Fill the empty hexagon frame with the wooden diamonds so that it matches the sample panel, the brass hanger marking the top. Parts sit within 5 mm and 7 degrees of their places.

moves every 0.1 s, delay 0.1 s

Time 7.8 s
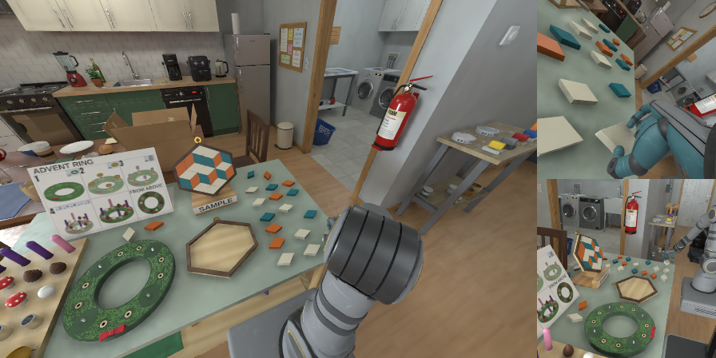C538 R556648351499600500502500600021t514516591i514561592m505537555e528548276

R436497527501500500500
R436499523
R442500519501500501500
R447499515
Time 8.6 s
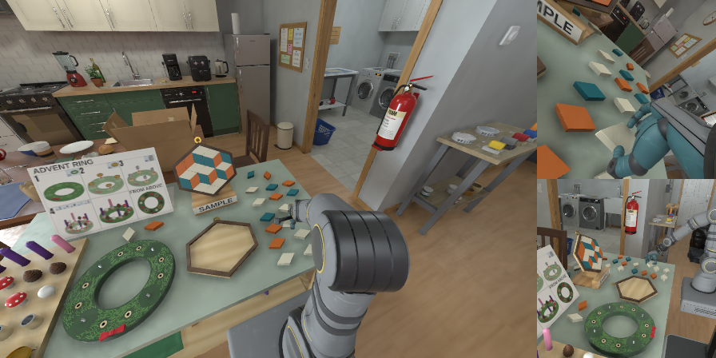C538 R519645364499600500501500600021t514516591i514561592m505538554e523548278

R443500508
R436500507501501501500
R431500505501502502500
R430499502e481505515
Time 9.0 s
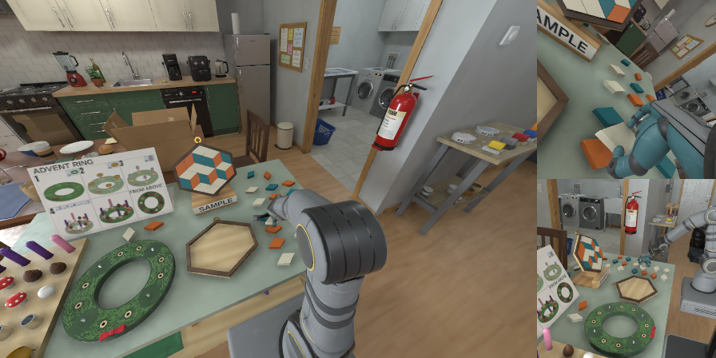C538 R503645366499600500502500600021t514516591i514561592m505538554e518548282

R430499501500502502500
R431499499500503501500
R431500497500504501500
R432500494501504501500
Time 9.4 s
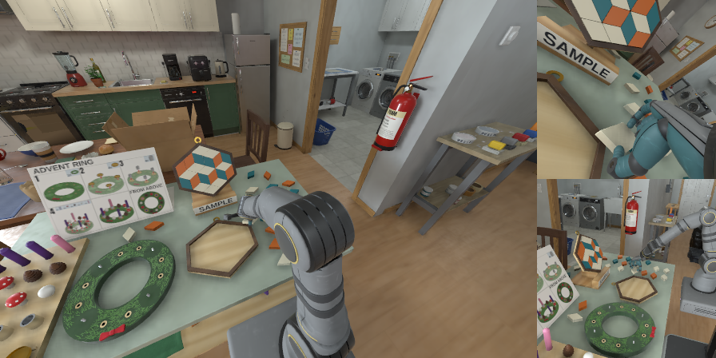C538 R477645367497600501505499600021t514516591i514561592m505538554e511551287

R434500493501504501500
R440500493500504501500
R449500493500504501500
R463503495500504501500
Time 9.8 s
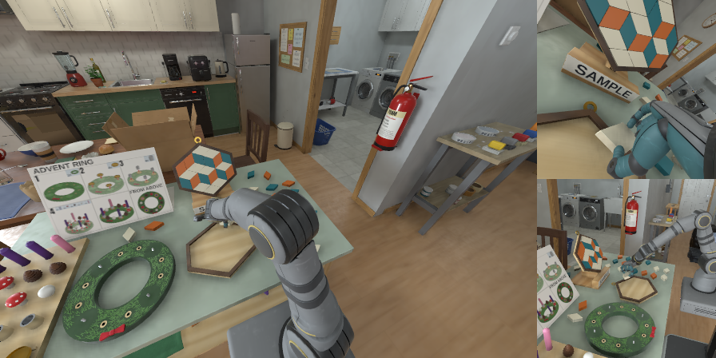C538 R454645364497600501509499600021t514516591i514561592m505538554e502555291

R477508496
R489509498
R497507500
hold
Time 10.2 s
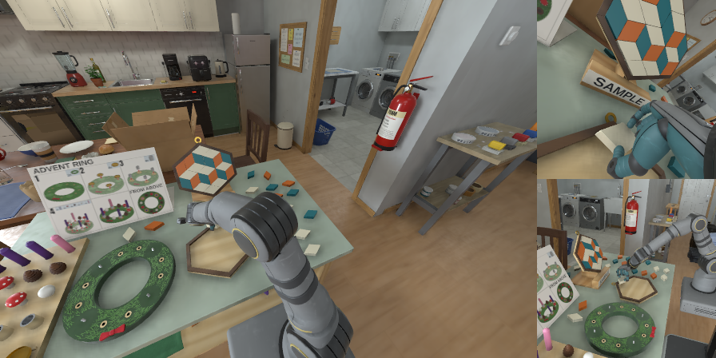C538 R444647363496600502513499599021t514516591i514561592m505538554e496558294

hold
hold
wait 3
Rt498502499i501495498
R501500500
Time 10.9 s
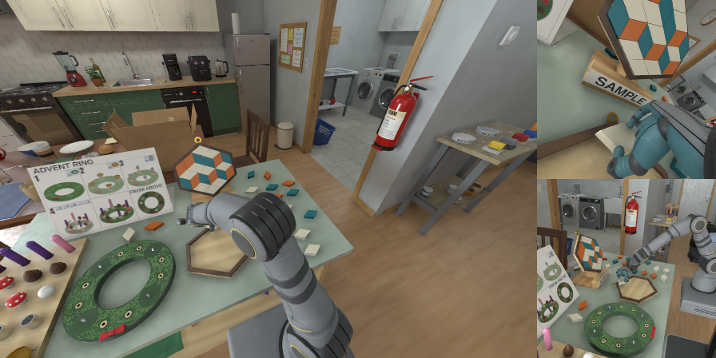C538 R444648363496600502513499599021t514516591i514561592m505538554e495558294

R502504499500500499500
R503508499500499498500
R503512499
R503512501
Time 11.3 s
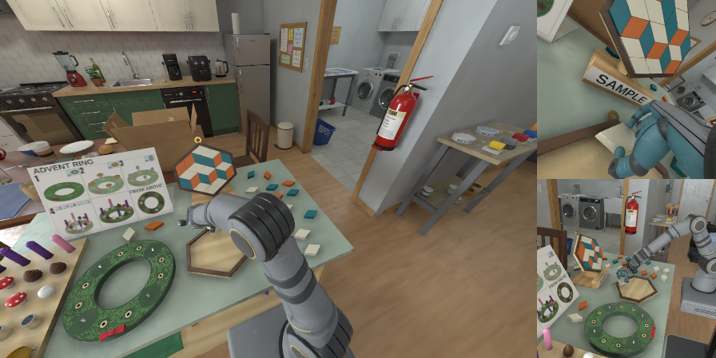C538 R444650363497600502512499599021t512516591i514561591m505538554e495559294

R502510503
R502507504
R501504504
R501501504
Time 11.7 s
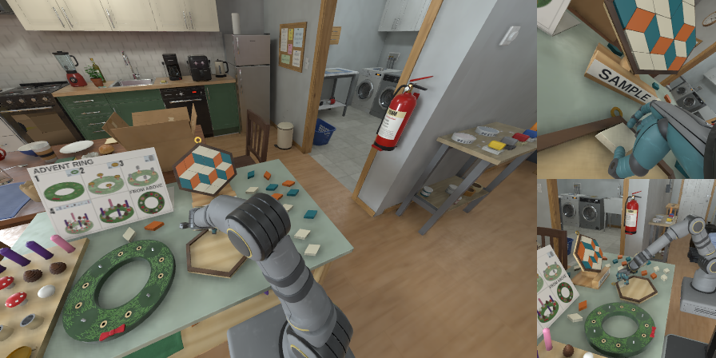C538 R445653363498600502512499599021t512516591i514561591m505538554e493560295

hold
hold
hold
Rt500502499i500496499
Rt500501500i500499500
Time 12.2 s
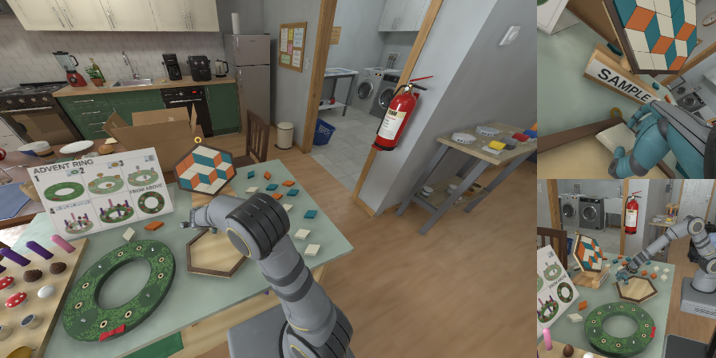C538 R445653364498600502512499599021t512516591i514561591m505538554e493560295

Rt500499500i500501500
Rt500498500
Rt500497500i500503500m500500501
R501497500t500497500i499505500m500499504
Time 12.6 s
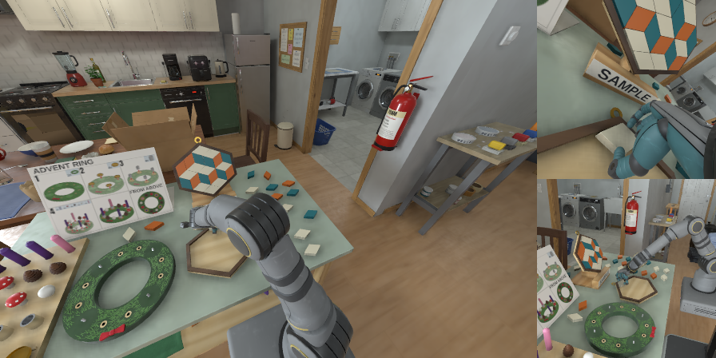C538 R445653364498600502512499599023t512515591i514562591m505538554e493560295

R501489500m500499506
R503479499499501500500t501499500m500499506
R513472495499506500500m500500504
R526470490499512500500m500500503
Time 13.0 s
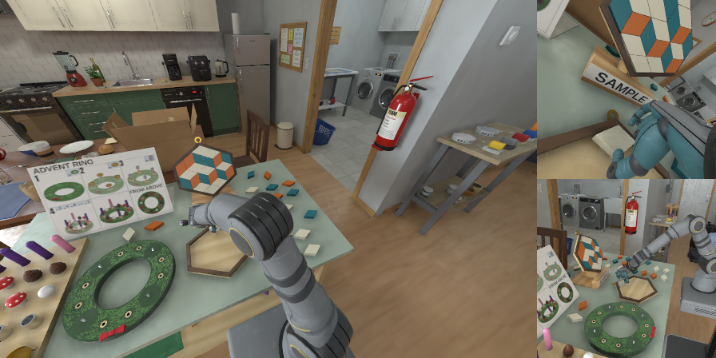C538 R445649364498600501513499599027t513512591i513567591m505536560e494559295

R538475484499518500500
R544481481499521499500
R545487480499522499500
R543490481499520499500
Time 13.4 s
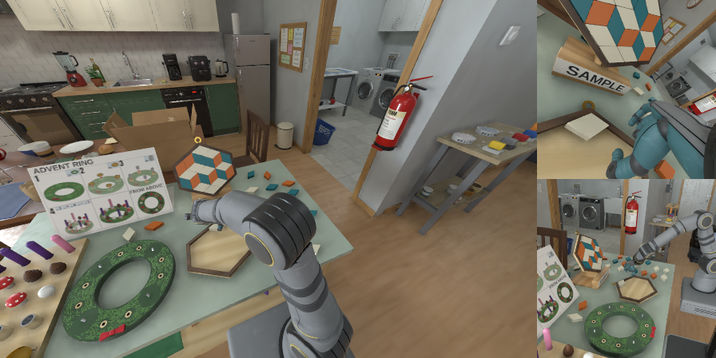C538 R457641358498600501532500595027t513512591i513567591m505536562e501554289

R538492484499518499500
R531494487499515499500
R523495491499511499500
R517497493499508499500
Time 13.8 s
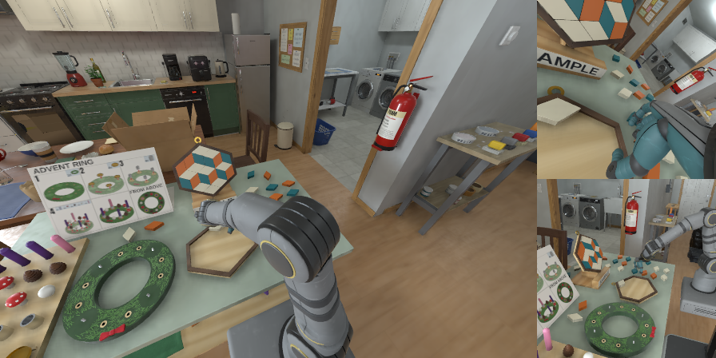C538 R468639354498600501549500587027t513512591i513567591m505536562e508551284

hold
hold
hold
hold
B499498501
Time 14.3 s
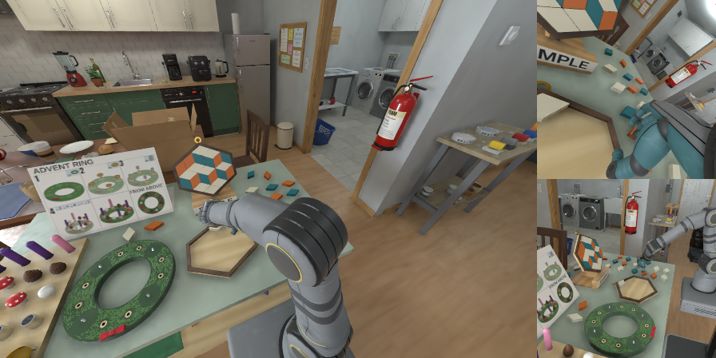C538 R472638352499600500555500584027t513512591i513567591m505536562e509550282

B497494504
B494486509
B491477514
B487469519
